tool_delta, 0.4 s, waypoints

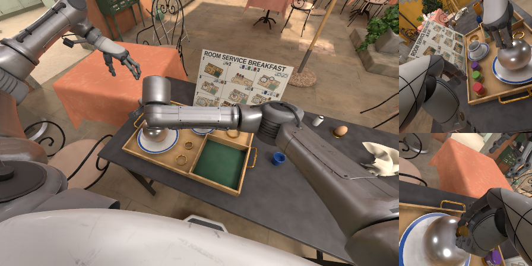R -195 487 416, 1 100 0, -60 1 80, 15, tips 16 35 134, 26 67 135, 7 64 135, -12 46 60. L -330 406 603, 0 100 0, -100 0 9, 95, tips 10 5 134, 26 -106 136, 6 -107 135, -11 -44 71. Base. Head 14 54. Camera 1457, 0 82 58, 100 0 0

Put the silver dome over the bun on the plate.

R500500508500501500486t500526490i497486495m499488495r500500500 L501499500500500500499t500500500i500499500m500500500r500500500 B500500500
